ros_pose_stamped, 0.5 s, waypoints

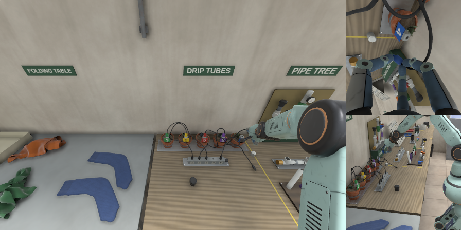R 627 -279 1011, 65 -31 -69, 71 -7 70, 18, tips 0 -34 147, 8 2 145, -9 2 146. Base. Camera 60 210 1550, 82 0 -58, 0 -100 0
pose: {position: {x: 0.6271, y: -0.2789, z: 1.0113}, orientation: {x: 0.712, y: 0.581, z: 0.169, w: 0.356}}
gripper: {position: 0.0179}
thumb: {thumb_x: 0.0000, thumb_y: -0.0337, thumb_z: 0.1468}
index: {index_x: 0.0079, index_y: 0.0024, index_z: 0.1452}
middle: {middle_x: -0.0087, middle_y: 0.0020, middle_z: 0.1456}
base: {forward: 0.0000, left: 0.0000, turn_left: 0.000}

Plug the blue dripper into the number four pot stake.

pose: {position: {x: 0.6669, y: -0.2475, z: 1.0034}, orientation: {x: 0.739, y: 0.512, z: 0.243, w: 0.364}}
gripper: {position: 0.0032}
index: {index_x: 0.0018, index_y: 0.0008, index_z: 0.1432}
middle: {middle_x: -0.0020, middle_y: 0.0016, middle_z: 0.1427}
base: {forward: 0.0001, left: 0.0000, turn_left: 0.000}
